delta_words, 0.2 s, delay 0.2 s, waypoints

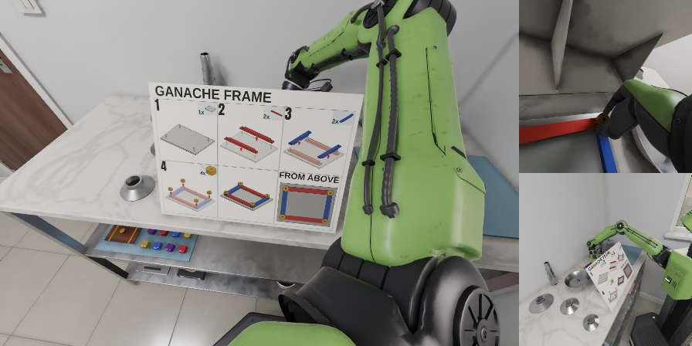R 56 407 505, 0 100 0, -77 0 -64, 13, tips 17 28 125, 15 68 126, 6 45 69, -10 42 62. Base. Head -38 48. Camera 448, 0 74 67, 100 0 0

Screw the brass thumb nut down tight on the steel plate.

R up 1 ccw 1 open 2t485500500i514500500m500500500r500500499 B501500500
